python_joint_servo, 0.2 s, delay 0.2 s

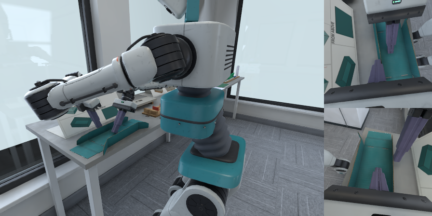R joints 54 32 -73 97 -103 58 -31, 450 9 18, 5 58 -81, 100 -8 0, 0. L joints 67 27 -73 82 -97 77 -44, 511 55 53, -1 -35 -94, -100 6 -1, 0. Torso joints 322. Base. Camera -146 607 415, 44 -84 -32, -88 -47 0
right.servo_j([0.935, 0.566, -1.270, 1.689, -1.801, 1.014, -0.536])
right.gripper.move(0.000)
left.servo_j([1.164, 0.477, -1.278, 1.429, -1.701, 1.347, -0.766])
left.gripper.move(0.000)
torso.move(0.322)
base.move(0.000, 0.000, 0.000)

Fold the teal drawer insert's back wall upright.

right.servo_j([0.929, 0.556, -1.279, 1.669, -1.811, 1.011, -0.539])
right.gripper.move(0.005)
left.servo_j([1.119, 0.507, -1.295, 1.484, -1.721, 1.320, -0.745])
